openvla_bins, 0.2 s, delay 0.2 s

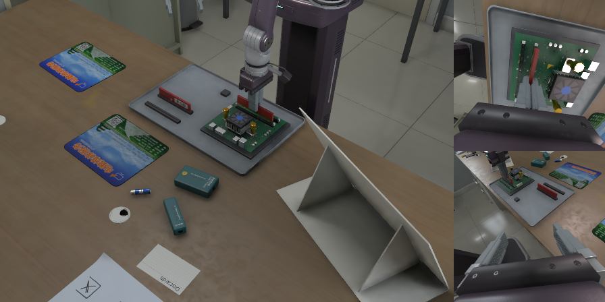R -138 -470 1705, 21 97 -15, -96 18 -21, 94. L 82 -134 1489, 0 72 69, -65 53 -55, 5. Base. Camera 1002, 0 -72 -69

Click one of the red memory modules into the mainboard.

128 128 128 128 128 128 255 128 131 130 128 128 128 0 128 128 128
